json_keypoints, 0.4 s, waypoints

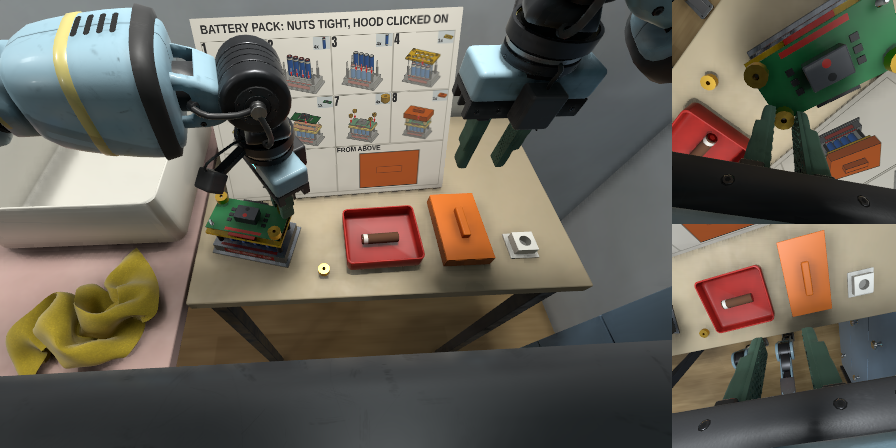R 447 -194 1021, 1 1 -100, 0 -100 -1, 35. L 478 67 895, 0 0 -100, 84 54 0, 18. Base. Head -3 58. Camera 183 -4 1296, 53 -3 -84, -5 -100 0
{"right": {"points": [446.1, -194.2, 1141.2, 446.7, -165.9, 1021.4, 447.0, -221.1, 1021.1]}, "left": {"points": [477.2, 66.6, 1014.8, 493.8, 76.8, 894.9, 461.7, 56.4, 894.8]}, "base": [0.0, 0.0, 0.000], "head": [-0.050, 1.006]}

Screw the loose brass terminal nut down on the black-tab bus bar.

{"right": {"points": [446.1, -193.9, 1141.1, 446.7, -165.6, 1021.3, 447.0, -220.8, 1020.9]}, "left": {"points": [477.1, 66.8, 1015.8, 494.4, 86.6, 895.9, 461.1, 46.7, 895.8]}, "base": [-0.1, 0.1, 0.000], "head": [-0.050, 1.004]}
